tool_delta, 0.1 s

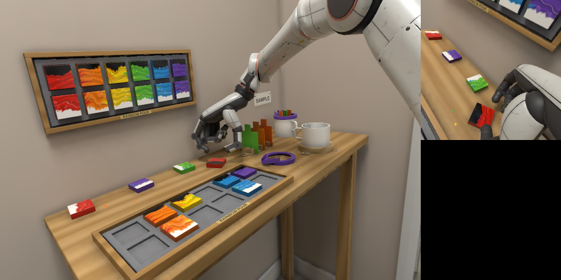R -4 244 743, -9 96 -26, -94 0 34, 31, tips 23 30 158, 23 103 159, 9 61 105, -14 57 93, -31 56 85. Base. Camera 280, -3 26 97, 100 10 0

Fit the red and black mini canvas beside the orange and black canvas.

R501500502500500500499t500501500i500500500m500500500r500500499l501500500
